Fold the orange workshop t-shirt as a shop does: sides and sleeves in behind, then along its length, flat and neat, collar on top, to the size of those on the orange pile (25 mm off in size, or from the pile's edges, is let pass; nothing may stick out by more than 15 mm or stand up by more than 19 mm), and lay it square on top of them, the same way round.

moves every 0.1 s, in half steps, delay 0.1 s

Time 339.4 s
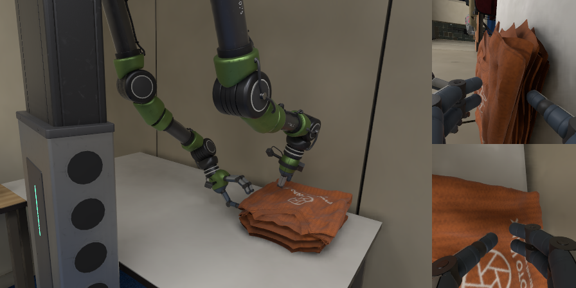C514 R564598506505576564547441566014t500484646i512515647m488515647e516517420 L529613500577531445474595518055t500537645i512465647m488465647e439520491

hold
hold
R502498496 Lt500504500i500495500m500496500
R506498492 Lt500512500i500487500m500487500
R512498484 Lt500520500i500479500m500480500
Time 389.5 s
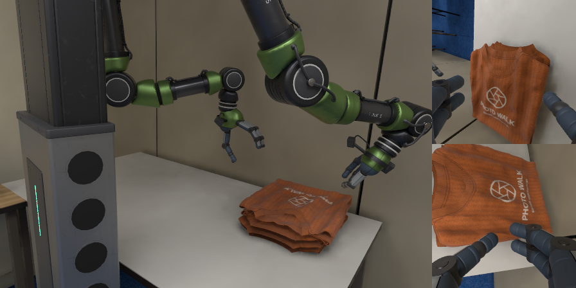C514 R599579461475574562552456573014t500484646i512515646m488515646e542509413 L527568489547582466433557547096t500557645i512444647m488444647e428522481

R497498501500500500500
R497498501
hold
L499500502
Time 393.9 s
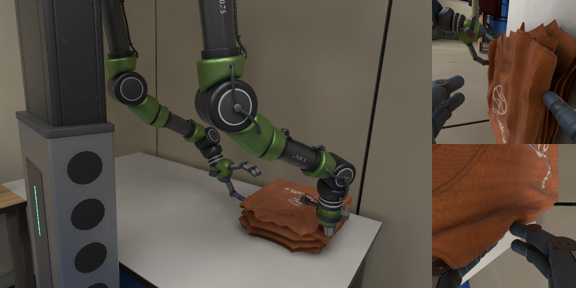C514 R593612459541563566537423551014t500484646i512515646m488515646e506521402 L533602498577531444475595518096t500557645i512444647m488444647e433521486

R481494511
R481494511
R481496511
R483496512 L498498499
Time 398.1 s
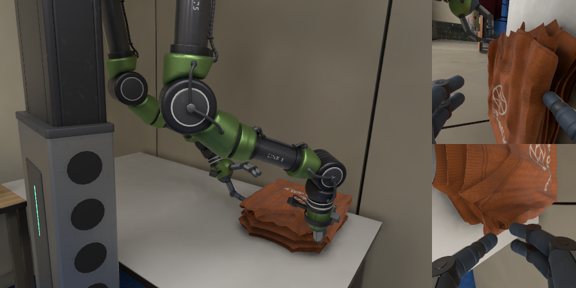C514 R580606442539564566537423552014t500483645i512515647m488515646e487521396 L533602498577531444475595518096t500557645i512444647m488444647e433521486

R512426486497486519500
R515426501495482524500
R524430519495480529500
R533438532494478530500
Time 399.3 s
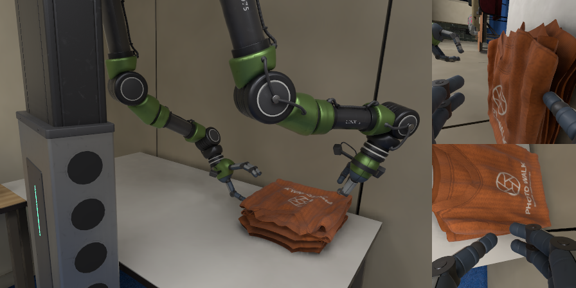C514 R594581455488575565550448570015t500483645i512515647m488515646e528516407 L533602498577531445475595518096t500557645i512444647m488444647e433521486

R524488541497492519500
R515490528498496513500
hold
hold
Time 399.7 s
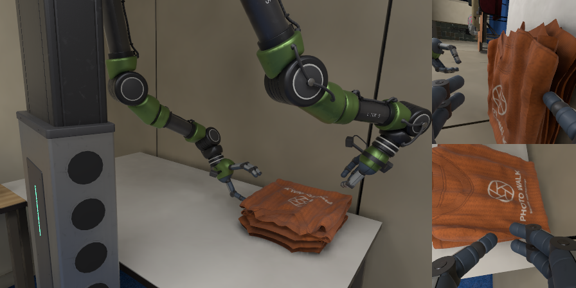C514 R599579463475574562552456573015t500483645i512515647m488515646e543508414 L533602498577531444475595518096t500557645i512444647m488444647e433521486

hold
hold
hold
hold
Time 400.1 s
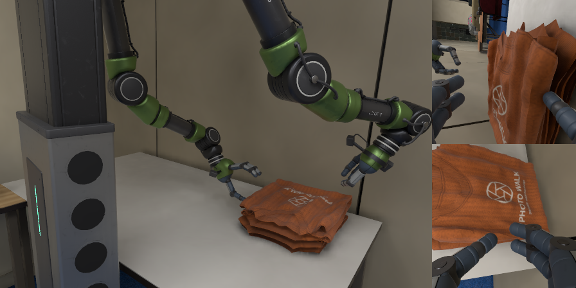C514 R600579464475574562553456573015t500483645i512515647m488515646e544508414 L533602498577531444475595518096t500557645i512444647m488444647e433521486

hold
R496502500500500496500
R493506501500504491500
R488516501500508482500
R487522500500512473500
R482528500501516467500
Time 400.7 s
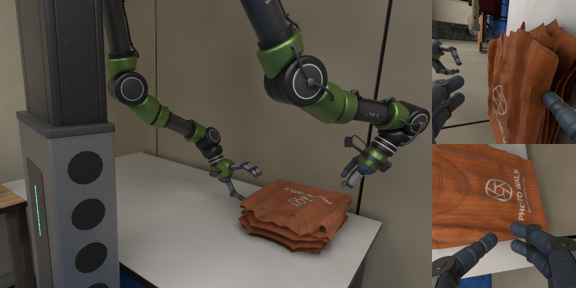C514 R599580464479575563552454572015t500483645i512515647m488515646e541510413 L533602498577531444475595518096t500557645i512444647m488444647e433521486

R482528500500518464500
R482528500501518462500
R482530500501518462500
R482530500502520465500
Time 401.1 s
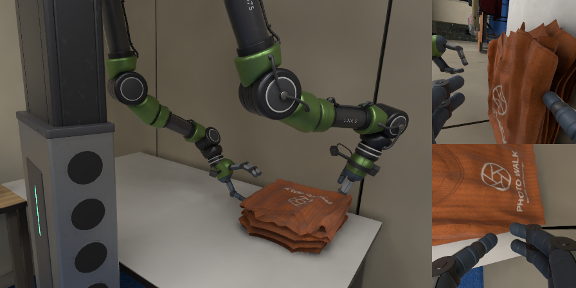C514 R597585464500577563549445568015t500483645i512515647m488515646e527516410 L533602498577531444475595518096t500557645i512444647m488444647e433521486

R482530500503522466500
R482530500503522466500
R482530500503522468500
R486522502502518474500
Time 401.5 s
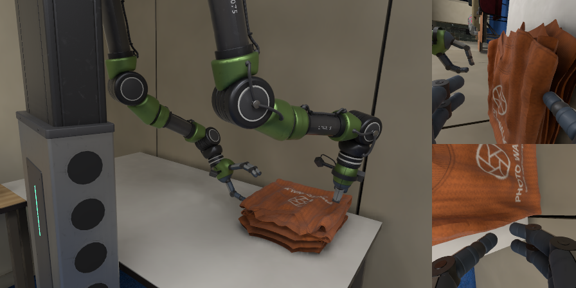C514 R595591464523574563544435562015t500483645i512515647m488515646e513520405 L533602498577531444475595518096t500557645i512444647m488444647e433521486

R488516501503514481500
R494510499
R495512497
R496518498
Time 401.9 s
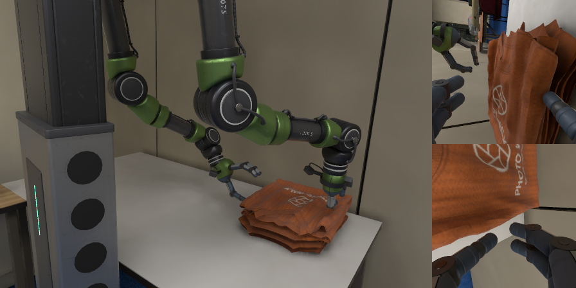C514 R594594464537570561541429557015t500483645i512515647m488515646e506521402 L533602498577531444475595518096t500557645i512444647m488444647e433521486

R496524498
R496526500
R494526499
R493526501
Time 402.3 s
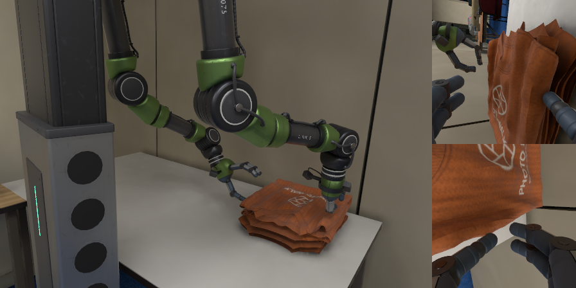C514 R594598464538570561541428557015t500483645i512515647m488515646e506521403 L533602498577531444475595518096t500557645i512444647m488444647e433521486

R493528501
R495528502
R493528501
R493528501
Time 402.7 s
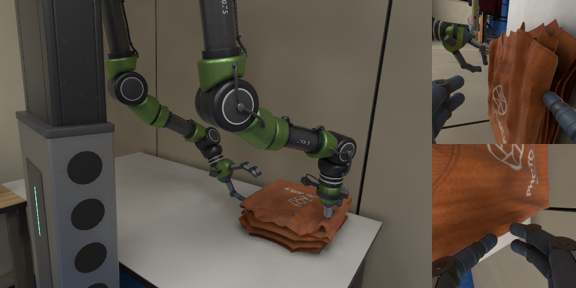C514 R593603465538570561541428557015t500483645i512515647m488515646e507521403 L533602498577531444475595518096t500557645i512444647m488444647e433521486

R492526503
R494522504
R495516502
hold
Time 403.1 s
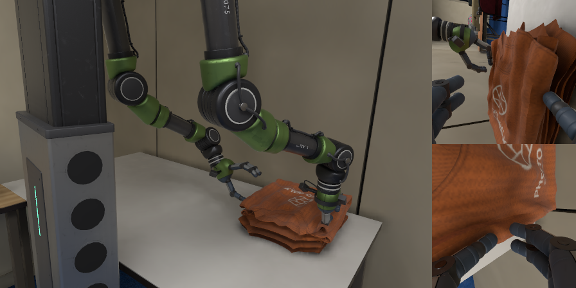C514 R592607465538570561541428557015t500483645i512515647m488515646e508521404 L533602498577531444475595518096t500557645i512444647m488444647e433521486

hold
hold
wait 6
R497490501
R497480501
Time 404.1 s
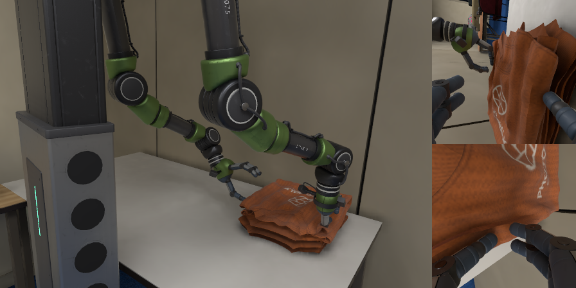C514 R592609465538570561541428557015t500483645i512515647m488515646e508521404 L533602498577531444475595518096t500557645i512444647m488444647e433521486

R501466503
R504454504
R512452512
R517458520
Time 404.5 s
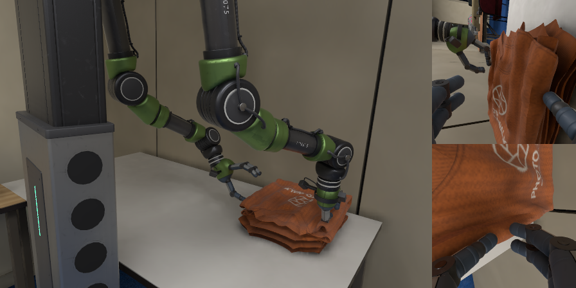C514 R592604466538570561541428557015t500483645i512515647m488515646e507521404 L533602498577531444475595518096t500557645i512444647m488444647e433521486

R528472529
R533484537
R538492541
R537498543
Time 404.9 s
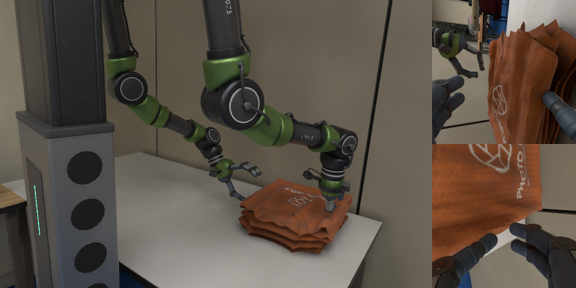C514 R596599470538570561541428557015t500483645i512515647m488515646e511521406 L533602498577531444475595518096t500557645i512444647m488444647e433521486

R533508541
R527518536
R516522526
R508522515
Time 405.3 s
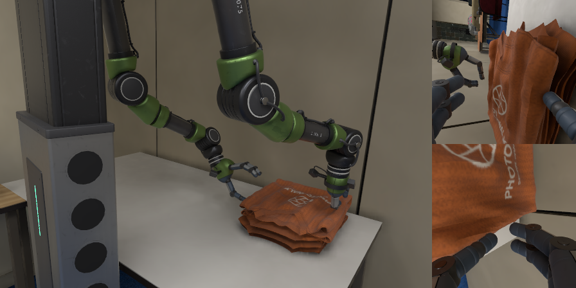C514 R602600477538570561541428557015t500483645i512515647m488515646e519518411 L533602498577531444475595518096t500557645i512444647m488444647e433521486

R501520507
R496518503
R495520502
R493524501
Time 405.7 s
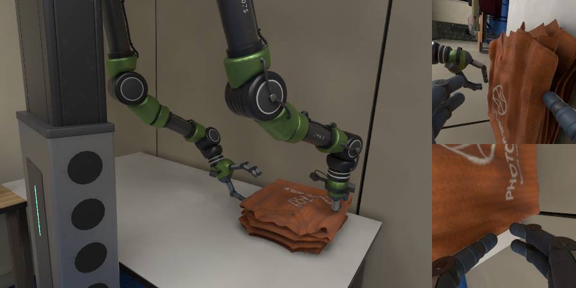C514 R603604479538570561541428557015t500483645i512515647m488515646e522517414 L533602498577531444475595518096t500557645i512444647m488444647e433521486

R495524502
R495520502
hold
hold
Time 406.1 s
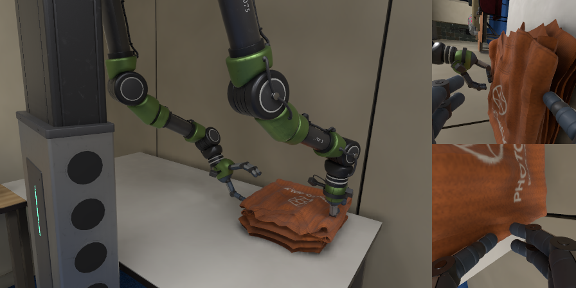C514 R603608480538570561541428557015t500483645i512515647m488515646e524516415 L533602498577531444475595518096t500557645i512444647m488444647e433521486

hold
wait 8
R498492499
R498482499
R496466496
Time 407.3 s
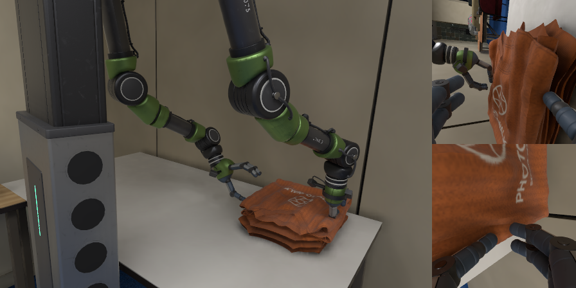C514 R603608480538570561541428557015t500483645i512515647m488515646e524516415 L533602498577531444475595518096t500557645i512444647m488444647e433521486

R493452492
R487446485
R480448477
R474458467
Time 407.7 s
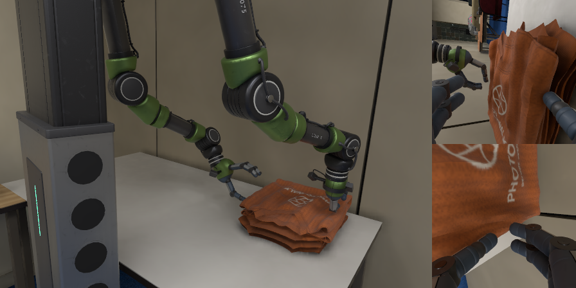C514 R602602479538570561541428557015t500483645i512515647m488515646e520518412 L533602498577531444475595518096t500557645i512444647m488444647e433521486

R469468460
R465478454
R463484453
R461490452
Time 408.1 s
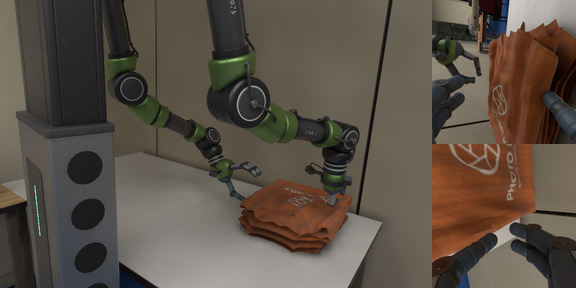C514 R597596473538570561541429557015t500483645i512515647m488515646e512520407 L533602498577531444475595518096t500557645i512444647m488444647e433521486

R461492452
R461496452501500498500
R462500455504500497500
R466504461504500496500
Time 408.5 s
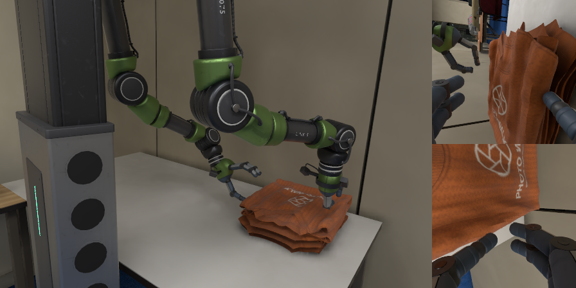C514 R591595465538570561541428557015t500483645i512515647m488515646e503522401 L533602498577531444475595518096t500557645i512444647m488444647e433521486

R474504471504500496500
R484502483
hold
hold
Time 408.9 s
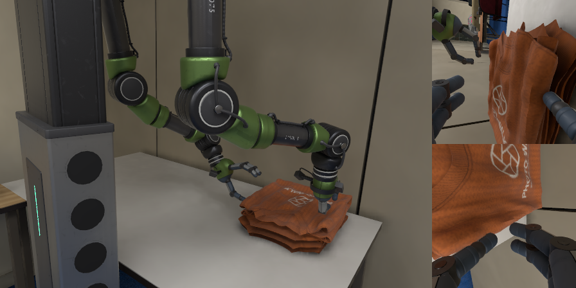C514 R587595459539568563539426555015t500483645i512515647m488515646e497522398 L533602498577531444475595518096t500557645i512444647m488444647e433521486

hold
R499504497
R500508496503500499500
R504516493
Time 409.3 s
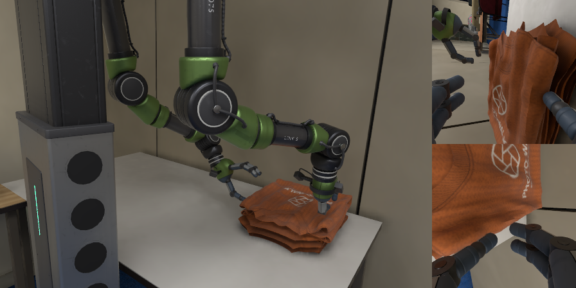C514 R586596459539567563539426555015t500483645i512515647m488515646e496522398 L533602498577531444475595518096t500557645i512444647m488444647e433521486

R504522491
R504526491501500498500
R501528494501500498500
R500530496
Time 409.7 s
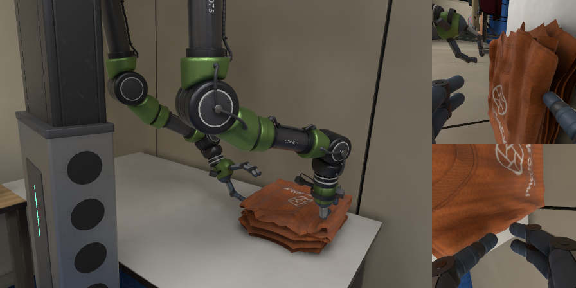C514 R587599458540566564539425554015t500483645i512515647m488515646e497522398 L533602498577531444475595518096t500557645i512444647m488444647e433521486

R497530496
R496530498
R495530497
R496528500
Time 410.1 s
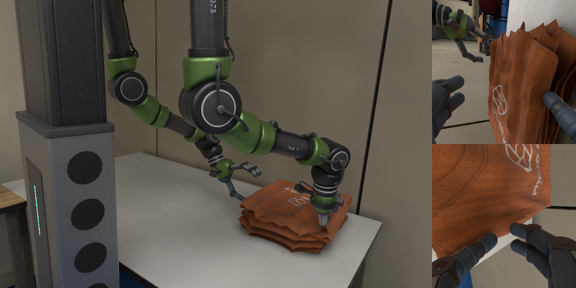C514 R587604457540566564538425554015t500483645i512515647m488515646e498522399 L533602498577531444475595518096t500557645i512444647m488444647e433521486

R493528501
R493524501
R493518501
hold
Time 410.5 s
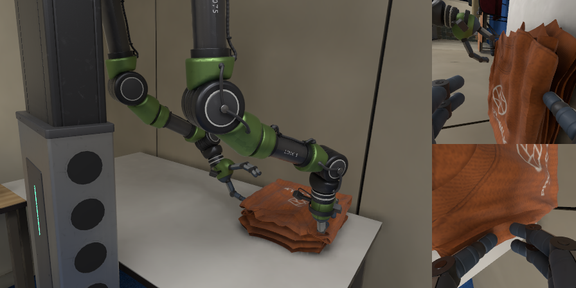C514 R587609458540566564538425554014t500483645i512515647m488515646e500522399 L533602498577531444475595518096t500557645i512444647m488444647e433521486

hold
hold
Rt500500501
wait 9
Rt500500499
hold
hold
Rt500499500
hold
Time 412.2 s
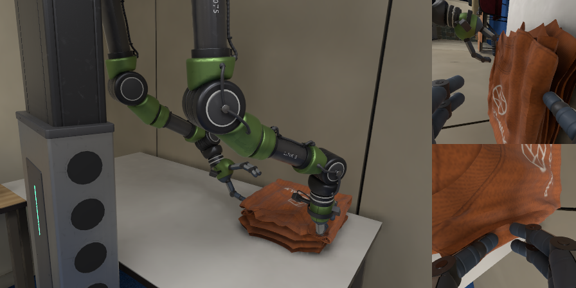C514 R586610458540566564538425554014t500484645i512515647m488515646e500522400 L533602498577531444475595518096t500557645i512444647m488444647e433521486

hold
Rt500499501
Rt500498501
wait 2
R498494499
R498486499
R498470499
R498456499
R498442499499498502500t500501500
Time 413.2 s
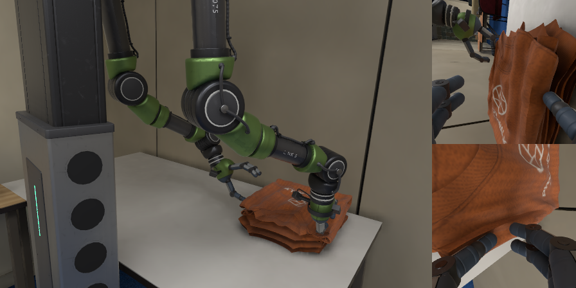C514 R586609458540566564538425554015t500483646i512515647m488515646e499522399 L533602498577531444475595518096t500557645i512444647m488444647e433521486

R500434500498498504500
R504428500499496506500
R506428501499492511500
R513432504497486519500
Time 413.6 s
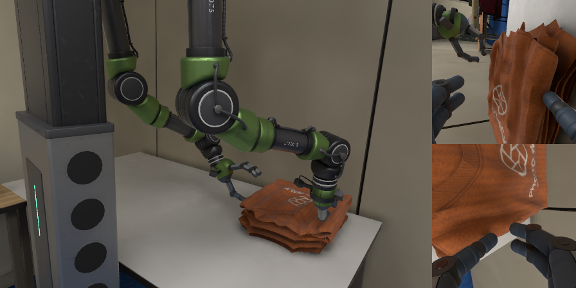C514 R586598458538567563539426555014t500483646i512515647m488515646e497522398 L533602498577531444475595518096t500557645i512444647m488444647e433521486

R521436506497482525500
R527444509496480531500
R529452510495478533500
R529460510497478534500
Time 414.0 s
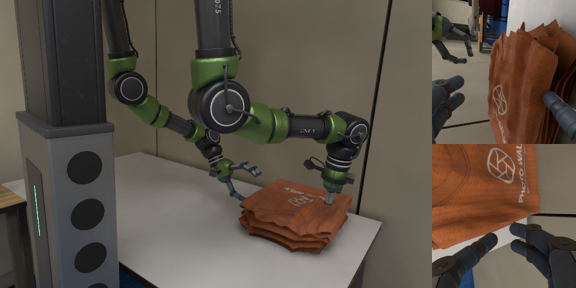C514 R589588459524572565543432560014t500484646i512515647m488515646e505522401 L533602498577531444475595518096t500557645i512444647m488444647e433521486

R529466510496478536500
R529470510497480537500
R529474510497480537500
R527480509498482535500
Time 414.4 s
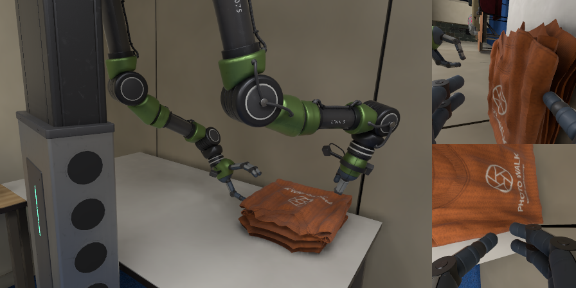C514 R594582460500576565548443567014t500484646i512515647m488515646e521518407 L533602498577531444475595518096t500557645i512444647m488444647e433521486

R523484507498486530500
R517488506497490523500
R512490504499494515500
R504494502500496509500
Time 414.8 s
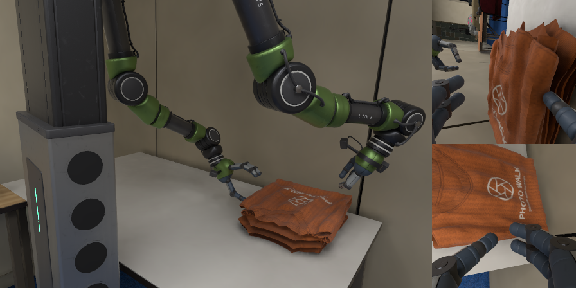C514 R598580462481575563551453572014t500484646i512515647m488515646e537512412 L533602498577531444475595518096t500557645i512444647m488444647e433521486

hold
hold
hold
hold
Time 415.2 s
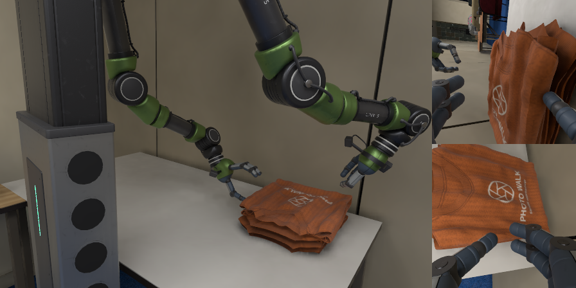C514 R598579462477574563552455572014t500484646i512515647m488515646e541510413 L533602498577531444475595518096t500557645i512444647m488444647e433521486

L495496502t500508500i500492500m500492500
L488494505t500517500i500483500m500483500
L478484509t500513501i500487501m500487501
L469474509501500503500t500511500i500489500m500490500
L469456500504500506500
